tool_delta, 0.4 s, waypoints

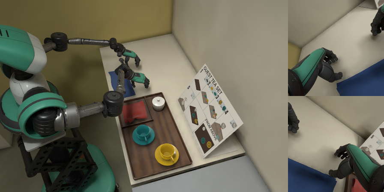R -86 1098 1072, -3 99 11, 97 0 25, 56, tips 15 12 125, 21 82 126, 4 84 126, -13 82 122, -28 84 109. L -137 1096 1256, 2 100 -10, -97 -1 -25, 45, tips 15 -17 124, 21 -77 126, 4 -77 125, -12 -77 121, -27 -79 109. Base. Camera 1142, -4 75 66, 100 5 0

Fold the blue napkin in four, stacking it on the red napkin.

R513486500501498475499t500499499i500500500m500498500r500500500l500500500 L476500438500491499499t500500500i500500500m500501500r500500500l500500500 B500500500
